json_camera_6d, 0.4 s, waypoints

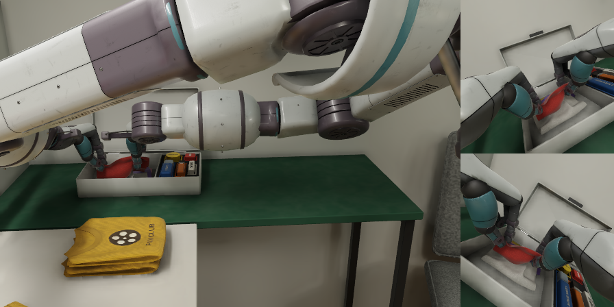R -262 21 1256, -13 75 64, -20 -66 73, 0, tips 21 49 154, 25 68 156, 9 56 78. L -361 25 1240, 31 72 62, -7 67 -74, 0, tips 21 -49 154, 25 -67 156, 9 -55 84. Base. Camera 519, -1 -94 -35
{"right": {"position": [-0.262, 0.021, 1.256], "rotation": [-0.970, 0.034, -0.242, -0.205, -0.656, 0.727], "gripper": 0.000, "thumb": [0.021, 0.049, 0.154], "index": [0.025, 0.068, 0.156], "middle": [0.009, 0.056, 0.078]}, "left": {"position": [-0.361, 0.025, 1.240], "rotation": [0.948, -0.187, -0.257, -0.070, 0.666, -0.742], "gripper": 0.000, "thumb": [0.021, -0.049, 0.154], "index": [0.025, -0.067, 0.156], "middle": [0.009, -0.055, 0.084]}, "base": [0.000, 0.000, 0.000]}

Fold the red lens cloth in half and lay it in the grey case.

{"right": {"position": [-0.262, 0.030, 1.250], "rotation": [-0.970, 0.034, -0.242, -0.205, -0.655, 0.727], "gripper": 0.000, "thumb": [0.022, 0.061, 0.151], "index": [0.027, 0.056, 0.152], "middle": [0.009, 0.055, 0.079]}, "left": {"position": [-0.360, 0.039, 1.231], "rotation": [0.948, -0.188, -0.258, -0.070, 0.666, -0.743], "gripper": 0.000, "thumb": [0.022, -0.055, 0.152], "index": [0.026, -0.058, 0.153], "middle": [0.009, -0.055, 0.084]}, "base": [0.000, 0.000, 0.000]}
